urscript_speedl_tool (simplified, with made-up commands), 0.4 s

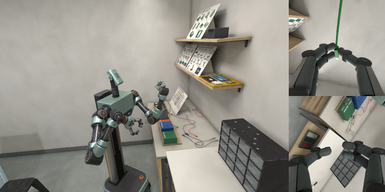R -81 624 959, 61 73 32, 45 -65 62, 21, tips 0 -20 130, 12 19 131, -12 18 130. L 119 450 1504, -10 0 100, -92 37 -9, 3, tips 0 10 145, 12 -10 146, -12 -10 147. Base. Camera 1800, -3 35 93, 100 8 0

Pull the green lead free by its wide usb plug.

right: speedl(in_tool([-0.002, -0.002, 0.000, 0.00, -0.01, 0.01]), a=5)
right: rq_move(212)
right: set_thumb([0.000, 0.000, 0.000])
right: set_index([0.000, 0.000, 0.000])
right: set_middle([0.000, 0.000, 0.000])
left: speedl(in_tool([-0.007, -0.002, 0.001, -0.01, -0.01, 0.01]), a=5)
left: rq_move(255)
left: set_thumb([0.000, 0.000, 0.000])
left: set_index([0.000, 0.000, 0.000])
left: set_middle([0.000, 0.000, 0.000])
set_base([0.000, 0.000, 0.000])
